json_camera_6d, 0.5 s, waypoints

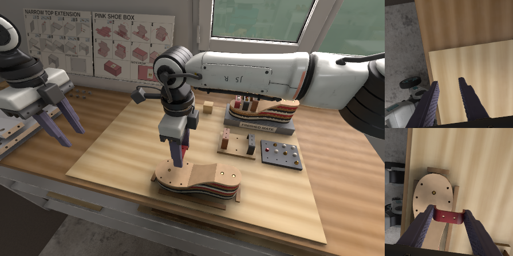R -31 74 474, 0 71 70, 24 -68 69, 60. L -333 21 447, 0 71 70, 24 -68 69, 40. Base. Camera 480, 0 -71 -70
{"right": {"position": [-0.031, 0.074, 0.474], "rotation": [-0.970, -0.167, 0.176, 0.243, -0.679, 0.692], "gripper": 0.060}, "left": {"position": [-0.333, 0.021, 0.447], "rotation": [-0.970, -0.170, 0.172, 0.242, -0.679, 0.693], "gripper": 0.040}, "base": [0.000, 0.000, 0.000]}

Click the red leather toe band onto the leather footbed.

{"right": {"position": [-0.083, 0.102, 0.466], "rotation": [-0.970, -0.171, 0.172, 0.242, -0.680, 0.692], "gripper": 0.051}, "left": {"position": [-0.333, 0.022, 0.447], "rotation": [-0.970, -0.170, 0.172, 0.242, -0.679, 0.693], "gripper": 0.040}, "base": [0.000, 0.000, 0.000]}
